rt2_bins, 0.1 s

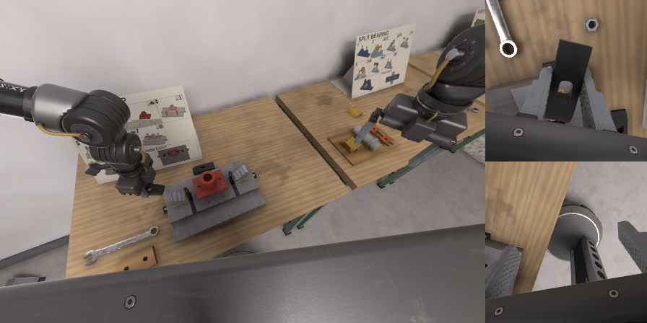R 335 -373 313, 0 0 -100, -64 -77 0, 110. L 394 264 133, 1 14 -99, 99 -16 -1, 32. Base. Camera 121 -8 642, 55 -7 -83, -12 -99 0

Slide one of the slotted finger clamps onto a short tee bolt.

0 128 128 128 128 128 128 0 128 115 129 129 127 143 255 128 128 128
